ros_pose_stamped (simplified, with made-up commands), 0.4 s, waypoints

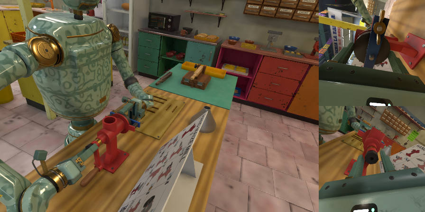R 325 -356 151, 12 99 0, 74 -9 67, 44. L 349 -160 150, -13 -99 1, 0 -1 -100, 90. Base. Camera 644 -735 622, -21 83 -51, 95 30 10
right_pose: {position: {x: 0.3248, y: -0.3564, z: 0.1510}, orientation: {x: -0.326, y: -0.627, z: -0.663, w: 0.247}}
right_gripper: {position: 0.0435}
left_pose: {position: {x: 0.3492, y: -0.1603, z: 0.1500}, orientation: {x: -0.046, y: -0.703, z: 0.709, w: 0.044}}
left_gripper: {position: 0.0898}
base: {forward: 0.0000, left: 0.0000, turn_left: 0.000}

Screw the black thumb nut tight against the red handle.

right_pose: {position: {x: 0.3252, y: -0.3562, z: 0.1514}, orientation: {x: -0.252, y: -0.661, z: -0.686, w: 0.169}}
left_pose: {position: {x: 0.3494, y: -0.1601, z: 0.1496}, orientation: {x: -0.045, y: -0.703, z: 0.708, w: 0.043}}
left_gripper: {position: 0.0798}
